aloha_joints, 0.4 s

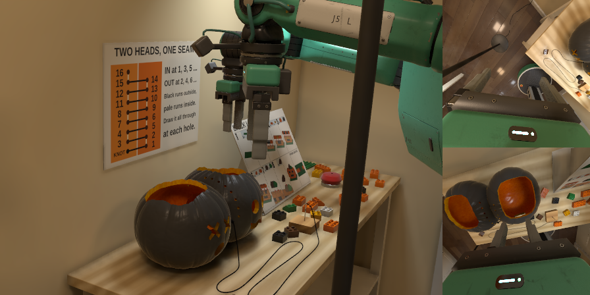R joints 101 36 -96 101 -82 89 -81, 582 -141 1075, 1 0 -100, -56 -83 0, 41. L joints 118 64 -106 97 104 -98 33, 566 420 1163, 0 0 -100, 0 -100 0, 110. Torso joints 668. Base. Camera 636 1219 1345, -2 -97 -24, -100 1 5
[2.067, 1.112, -1.845, 1.697, 1.807, -1.713, 0.573, 1.00, 1.758, 0.627, -1.671, 1.766, -1.429, 1.548, -1.417, 0.37, 0.668, 0.000, 0.000, 0.000]

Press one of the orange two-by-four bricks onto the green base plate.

[2.066, 1.112, -1.845, 1.697, 1.806, -1.713, 0.573, 1.00, 1.705, 0.819, -1.728, 2.002, -1.518, 1.472, -1.076, 0.37, 0.669, 0.000, 0.000, 0.000]
